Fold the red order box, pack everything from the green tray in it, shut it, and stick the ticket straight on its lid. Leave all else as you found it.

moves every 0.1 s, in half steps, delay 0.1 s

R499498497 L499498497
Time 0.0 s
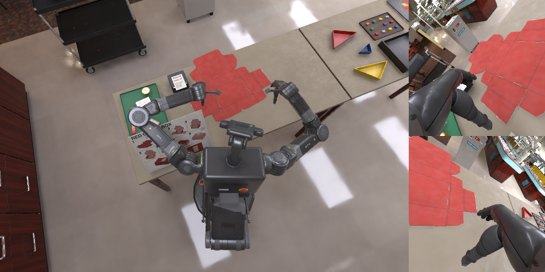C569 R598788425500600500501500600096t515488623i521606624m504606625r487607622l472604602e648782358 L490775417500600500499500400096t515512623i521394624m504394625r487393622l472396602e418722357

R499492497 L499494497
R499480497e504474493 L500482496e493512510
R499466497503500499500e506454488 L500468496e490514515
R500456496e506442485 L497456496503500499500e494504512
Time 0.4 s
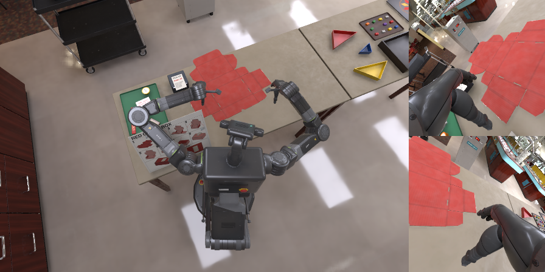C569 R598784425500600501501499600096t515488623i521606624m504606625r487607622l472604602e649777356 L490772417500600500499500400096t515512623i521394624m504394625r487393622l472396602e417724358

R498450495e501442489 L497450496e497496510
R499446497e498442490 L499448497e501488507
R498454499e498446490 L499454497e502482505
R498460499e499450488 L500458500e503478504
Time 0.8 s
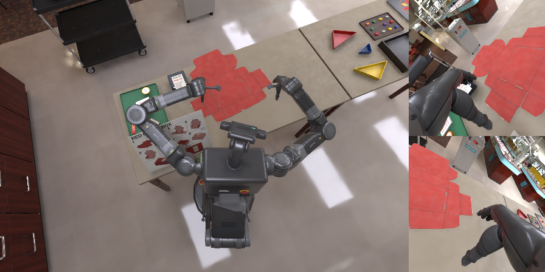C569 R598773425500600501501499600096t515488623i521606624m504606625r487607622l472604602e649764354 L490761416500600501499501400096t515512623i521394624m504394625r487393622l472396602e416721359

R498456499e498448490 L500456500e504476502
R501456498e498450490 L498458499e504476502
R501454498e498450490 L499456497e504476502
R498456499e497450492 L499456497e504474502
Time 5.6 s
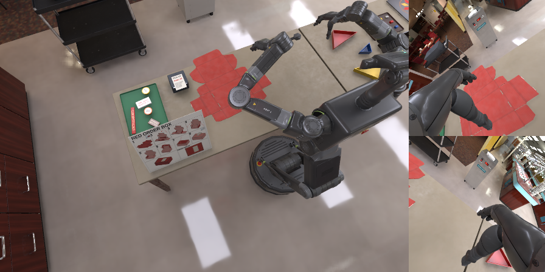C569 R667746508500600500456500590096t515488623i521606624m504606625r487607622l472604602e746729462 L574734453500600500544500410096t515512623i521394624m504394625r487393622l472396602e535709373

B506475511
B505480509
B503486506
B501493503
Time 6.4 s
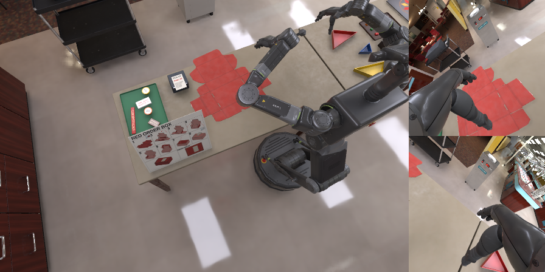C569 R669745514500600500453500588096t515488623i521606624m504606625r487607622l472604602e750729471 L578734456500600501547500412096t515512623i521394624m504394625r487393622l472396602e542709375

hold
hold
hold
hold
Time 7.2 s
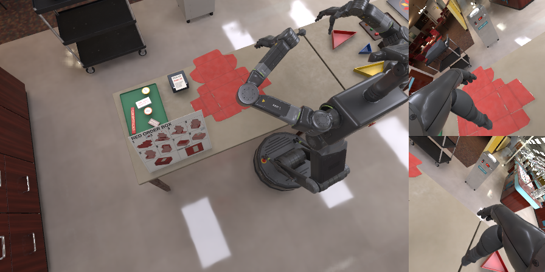C569 R670746515500600500453500588096t515488623i521606624m504606625r487607622l472604602e750729471 L578734456500600500547500412096t521509624i521393624m504393625r487393622l472396602e542709375

Lt558424473i504470481m500466487r497475488l495493495
Lt527410455i504472479m500466484r496471483l491486488
Lt491425457m500477485l490485486
Lm500488490r498489491l493487488
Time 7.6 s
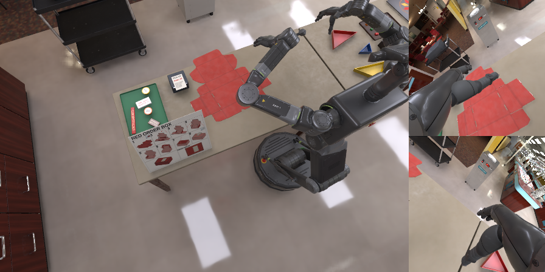C569 R670746515500600500453500588096t515488623i521606624m504606625r487607622l472604602e750729471 L578734456500600500547500412042t575415585i526361602m504355610r484363606l465386595e542709375

Lt487484490i501499499r499496496l496494494
Lt495501504i501506506m501515510r500503503
Lt493509512i503512511m501565520r502536518l501516511
Lt485515516i502524517m501603489r505587506l509558513
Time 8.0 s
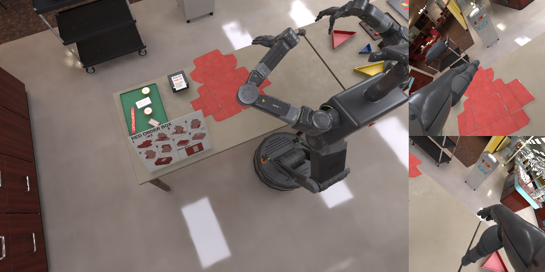C569 R670746515500600500453500588096t515488623i521606624m504606625r487607622l472604602e750729471 L578734456500600500547500412019t559402580i527365606m505371619r484368610l461383592e542709375

Lt476519514i502520513m501590448r507597462l516581484
Lt479514508m501547440r505565439l514564456
Lt488508503i500508504r502520449
Lt496503500i500507503l504503477
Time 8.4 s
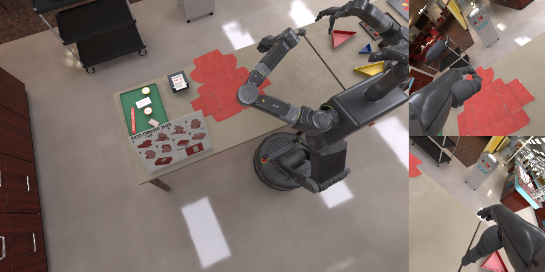C569 R670746515500600500453500588096t515488623i521606624m504606625r487607622l472604602e750729471 L578734456500600500547500412000t534420594i529385619m506460567r490463564l477464563e542709375

Lt499503502m500500497r500499494
Rt502501500i500502499 Lt499502500l501499496
Rt527518502i501506497m500506499r500502499 Ll501500498
Rt554548492i503523487m500519496r499511496l498503498
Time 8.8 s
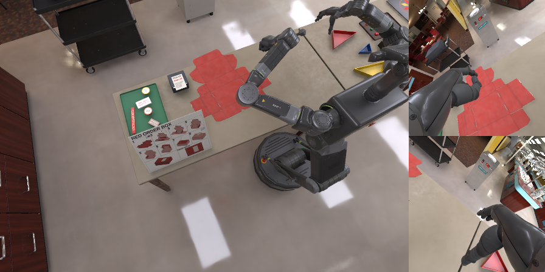C569 R670746515500600500453500588096t521491624i521606624m504607625r487607621l472604602e750729471 L578734456500600500547500412000t533422594i529390621m506460564r490462559l478463556e542709375

Rt558576473i505533478m500534487r497525488l495508495 Ll500500499
Rt527590455i505534474m500535484r496529483l491514488
Rt491575457i503523480m501527482l490515486
Rt478545472i501510490m501513489r498510492 Ll500499499
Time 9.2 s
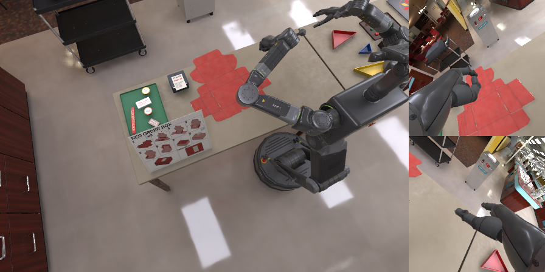C569 R670746515500600500453500588044t575585585i526639602m504647609r484636606l464615594e750729471 L578734456500600500547500412000t532422594i529390621m506460564r490462559l478463555e542709375

Rt488516489i500500499r499505496l496506494
Rt493501502i501493507m500484512r500497502
Rt494491512i503489510m500435522r502462518l501485510
Rt485484517i503476517m500396493r505412503l509442514
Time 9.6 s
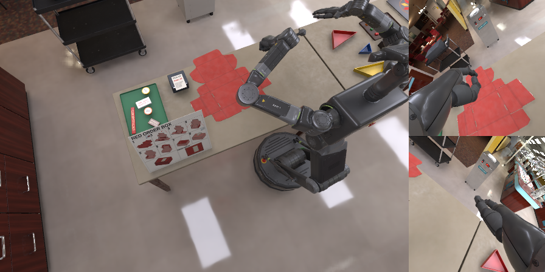C569 R670746515500600500453500588019t558599579i527636604m505631619r484631609l461618591e750729471 L578734456500600500547500412000t532422594i529390621m506460564r490462559l478462554e542709375

Rt478482515m501408450r507404460l516419484
Rt479487508m500450442r505436442l515435457
Rt486493503i500493504l510472455
Rt495496500i500493504l504497477
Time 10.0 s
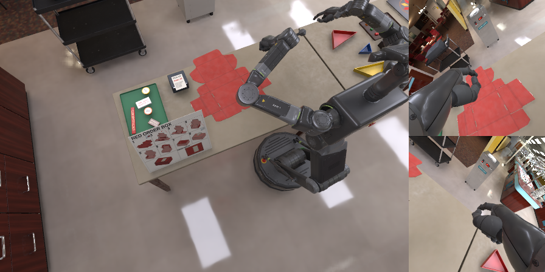C569 R670746515500600500453500588000t534582594i529616618m505539570r490536566l478536564e750729471 L578734456500600500547500412000t532422594i529390621m506460564r490462559l478462554e542709375

Rt499496502m500501494r500501494
Rt500497501r500501495l500501495 L487508498
Rt500498501 L456534498498500504500
Rl501500498 L426560496497500505500
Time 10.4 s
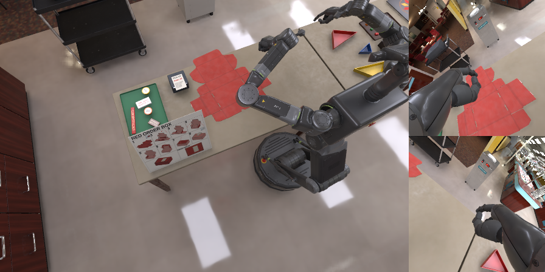C569 R670746515500600500453500588000t533578595i529610622m505540564r490537559l478537555e750729471 L574737457499600500547500412000t533422594i529390621m506460564r490462559l478462554e541711373

Rl501500499 L408572495497500505500
L403576495496500507500
Rl500501500 L402578494496500507500
L403578495498500508500e491528461
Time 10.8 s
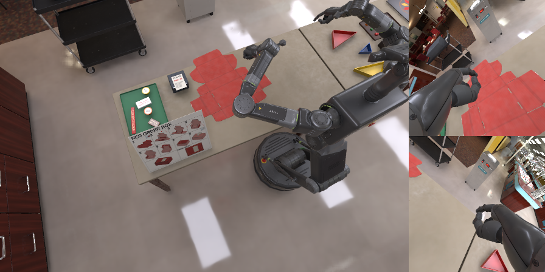C569 R670746515500600500453500588000t533578595i529610622m505540564r490537558l478537554e750729471 L554753456494600497547500412000t532422594i529390621m506460564r490462559l478462554e538720364

L405576496498500508500e493524465
L404576498498500508500e496524473
L404576498498500508500
L403580497495500509500
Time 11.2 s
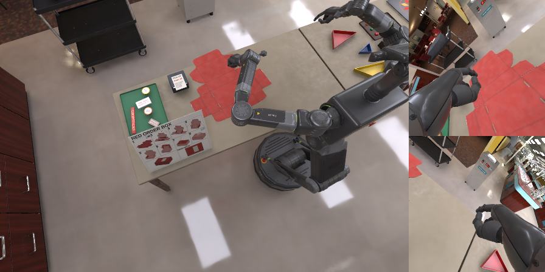C569 R670746515500600500453500588000t533578595i529610622m505540564r490537558l478538555e750729471 L533771455489599494546500411000t532422594i529390621m506460564r490462559l478462554e537725358

L404576498496500507500
L406576499498500508500
L404576498498500508500
L404576498498500508500
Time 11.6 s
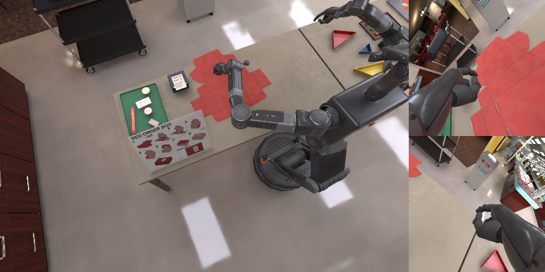C569 R670746515500600500453500588000t533578595i529610622m505540564r490537558l478538555e750729471 L512787455484598491546499411000t532422594i529390621m506460564r490462559l478462554e538731359

L406576499498500508500
L411576499498500508500e514530543
L417574500498500508500e519530550
L435572500498500508500e523534552
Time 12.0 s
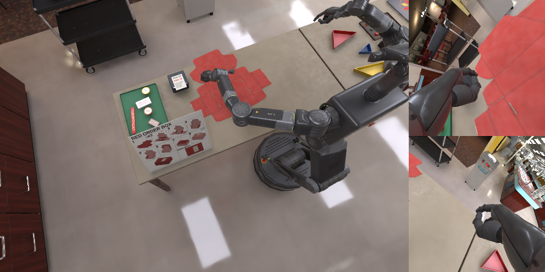C569 R670746515500600500453500588000t533578595i529610622m505540564r490537558l478538555e750729471 L492805454479597488546499411000t532422594i529390621m506460564r490462559l478462554e541737368

L465564502499500506500
L490548502500500504500
L501522503
hold
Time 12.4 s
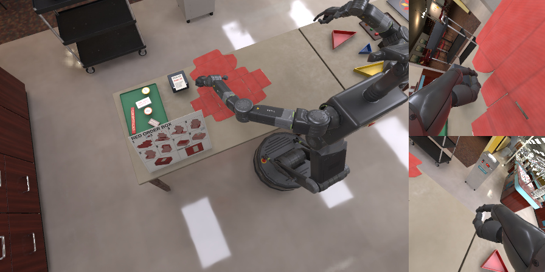C569 R670746515500600500453500588000t533578595i529610622m505540564r490537558l478538555e750729471 L487815454476596487546499411000t532422594i529390621m506460564r490462559l478462554e544743374

hold
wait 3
L503496499
L504494497
hold
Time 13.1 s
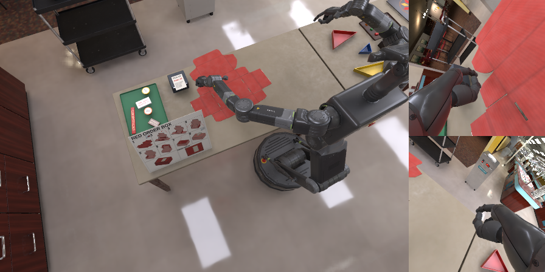C569 R670746515500600500453500588000t533578595i529610622m505540564r490537558l478538555e750729471 L487815455476596487546500411000t532422594i529390621m506460564r490462559l478462554e544743374

hold
hold
hold
R497500496498500504500
R487504491494502508500
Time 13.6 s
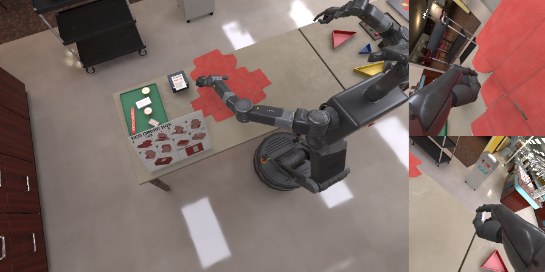C569 R669746514499600499453500588000t533578595i529610622m505540564r490537558l478538555e750729471 L487815455476596487546500411000t532422594i529390621m506460564r490462559l478462554e544743373

R473510486488502514500
R461514480483502520500e492506503
R449518472476504528500e492506503
R440518464469508534500e490516502
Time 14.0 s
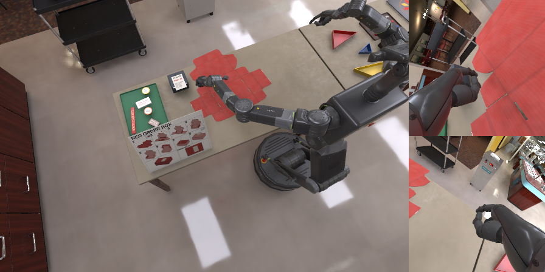C569 R660749510484598487455505589000t533578595i529610622m505540564r490537558l478538555e749731471 L487815455476596487546500411000t532422594i529390621m506460564r490462559l478462554e544743373

R432518458460510538500e485520503
R423512453453514543500e483522502
R417510448443518545500e483524502
R416502445432522548500e481526502
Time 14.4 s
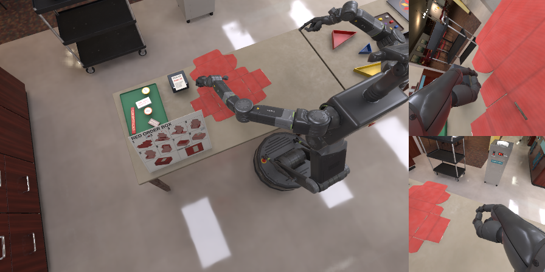C569 R643752499454579459460523589000t533578595i529610622m505540564r490537558l478538555e745736472 L487815455476596487546500411000t532422594i529390621m506460564r490462559l478462554e544743373

R417494448423526548500e479532501
R418486453414530550500e478532500
R422478464404534547500e479536498
R428474479391538545500e478540495
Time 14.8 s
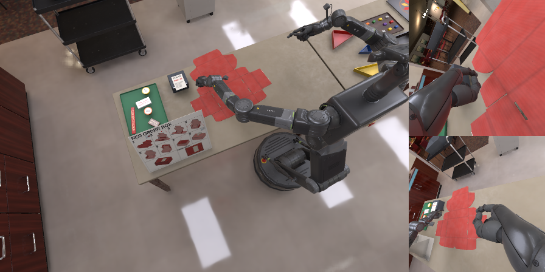C569 R623747489424523440463561570000t533578595i529610622m505540564r490537558l478538555e741742472 L487815455476596487546500411000t532422594i529390621m506460564r490462559l478462554e544743373

R437474497384540542500e477544493
R447482515376542540500e476544490
R456496533366542537500e475548487
R466514552361542534500e473548486
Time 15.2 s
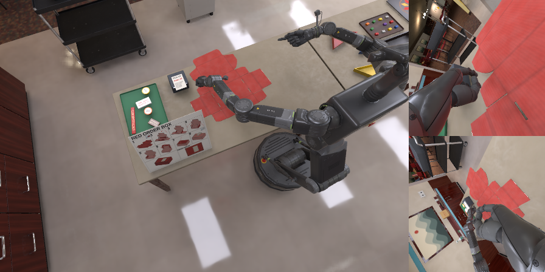C569 R610741493413456477453588510000t533578595i529610622m505540564r490537558l478538555e736751470 L487815454476596487546500411000t532422594i529390621m506460564r490462559l478462554e544742373

R476538564356542531500e474548484
R484558566354542530500e475544483
R486570554355540529500
R482572531358536531500
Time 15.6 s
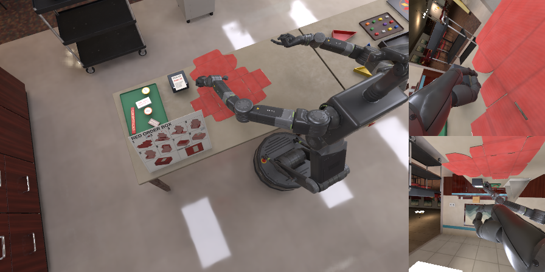C569 R606752510429458557429548448000t533578595i529610622m505540564r490537558l478538555e730760467 L487815455476596487546500411000t532422594i529390621m506460564r490462559l478462554e544742373

R478568507366534528500 L503498499
R477570484375530521500
R477572466382528516500
R480576447390528509500e468498506
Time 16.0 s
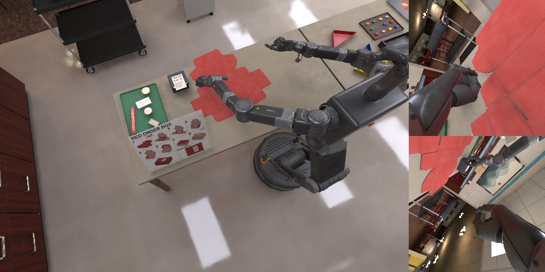C569 R602771509450520584414482453000t533578595i529610622m505540564r490537558l478538555e724763467 L487815455476596487546500411000t532422594i529390621m506460564r490462559l478462554e544743374

R486574432401526501500e469492509
R492570419408526495500e470488509
R501568411413526489500e471488508
R511566409423524483500e474488507
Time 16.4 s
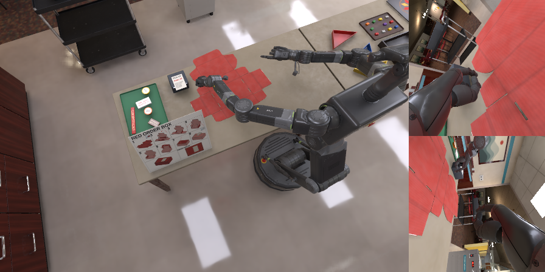C569 R600789491466574559407464491000t533578595i529610622m505540564r490537558l478538555e718761468 L487815455476596487546500411000t532422594i529390621m506460564r490462559l478462554e544743373

R518560408432522479500e476486508
R523552411439522478500e477488506
R530546416448520475500e478490504
R532538424456518475500e482490504
